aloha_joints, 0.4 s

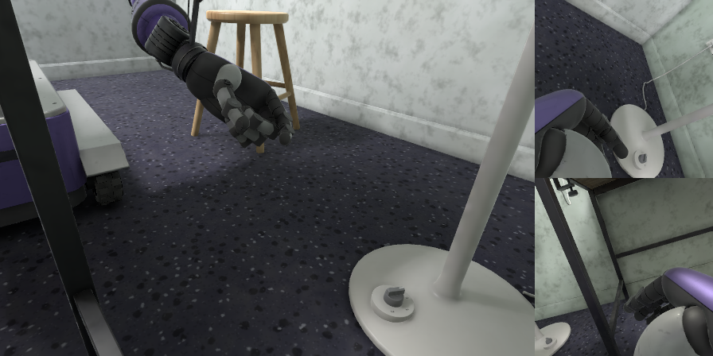R joints -6 20 -31 120 -7 -20 72, 530 -22 321, 25 79 -57, 97 -21 13, 168, tips 26 -18 216, 37 182 218, 7 183 219, -22 184 213, -49 181 180. L joints -12 19 -6 113 138 35 -11, 635 472 268, 91 -30 -28, -16 -88 44, 47, tips 26 -30 218, 27 -130 219, 11 -76 130, -17 -70 115, -37 -69 105. Torso joints 113. Camera 1126 112 484, -70 53 -47, 59 81 3
[-0.211, 0.331, -0.111, 1.974, 2.403, 0.615, -0.189, 0.28, 0.026, -0.030, 0.218, 0.027, -0.130, 0.219, 0.011, -0.076, 0.130, -0.017, -0.070, 0.115, -0.037, -0.069, 0.105, -0.098, 0.357, -0.540, 2.101, -0.121, -0.356, 1.253, 1.00, 0.026, -0.018, 0.216, 0.037, 0.182, 0.218, 0.007, 0.183, 0.219, -0.022, 0.184, 0.213, -0.049, 0.181, 0.180, 0.113]

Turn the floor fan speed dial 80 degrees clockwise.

[-0.082, 0.256, -0.008, 1.726, 2.086, 0.212, -0.073, 0.24, 0.026, -0.037, 0.218, 0.027, -0.124, 0.219, 0.011, -0.077, 0.130, -0.018, -0.070, 0.115, -0.037, -0.069, 0.104, -0.099, 0.357, -0.540, 2.098, -0.121, -0.351, 1.254, 1.00, 0.026, -0.018, 0.216, 0.037, 0.182, 0.218, 0.007, 0.183, 0.219, -0.022, 0.184, 0.213, -0.049, 0.181, 0.180, 0.114]
